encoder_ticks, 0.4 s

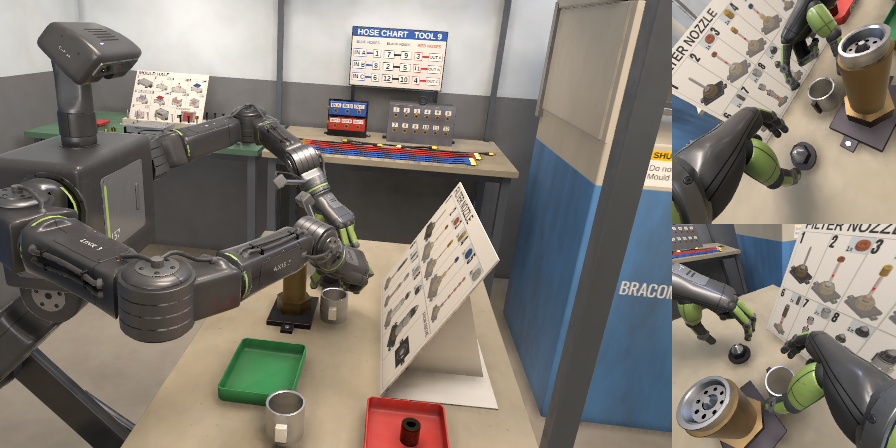R joints 86 32 -88 92 94 -41 40, 516 35 87, -28 51 -82, 88 48 0, 75, tips 15 2 124, 24 92 125, 6 91 125, -10 40 66, -21 39 60. L joints 107 56 -108 114 78 -50 34, 491 176 83, 0 -1 -100, -86 50 -1, 59, tips 15 -10 124, 24 -84 125, 6 -84 125, -10 -40 66, -21 -39 60. Torso joints 350. Base. Camera 581 -942 572, -7 94 -35, 99 10 6
3031,2411,1042,3097,3117,1583,2508,75,15,2,124,24,92,125,6,91,125,-10,40,66,-21,39,60,3271,2687,823,3344,2934,1474,2431,59,15,-10,124,24,-84,125,6,-84,125,-10,-40,66,-21,-39,60,350,0,0,2048

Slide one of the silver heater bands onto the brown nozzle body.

3009,2410,1031,3098,3086,1608,2517,75,15,1,124,24,92,125,6,92,125,-10,40,66,-21,39,60,3271,2686,823,3344,2935,1474,2431,59,15,-10,124,24,-84,125,6,-84,125,-10,-40,66,-21,-39,60,350,0,0,2048
